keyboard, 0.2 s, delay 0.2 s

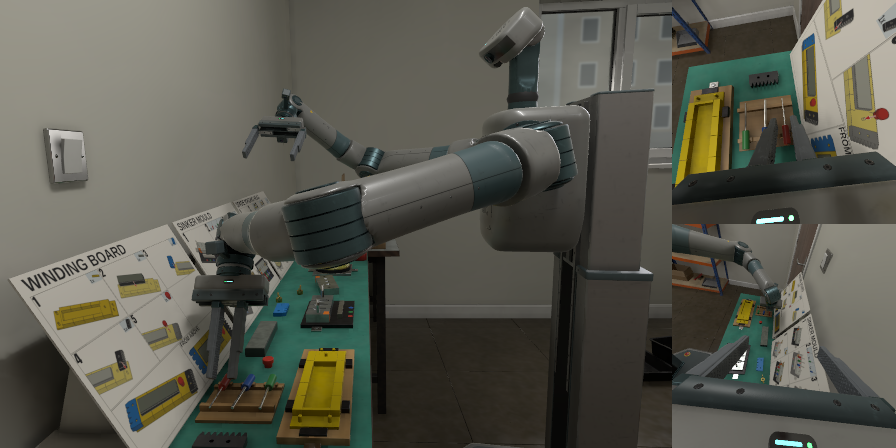R -189 -12 1232, -18 58 -80, -98 -8 16, 128. L -202 356 681, -3 83 -56, -100 0 6, 24. Camera 1181, 0 16 99, 100 3 0

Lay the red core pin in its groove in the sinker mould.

L> f1 x15
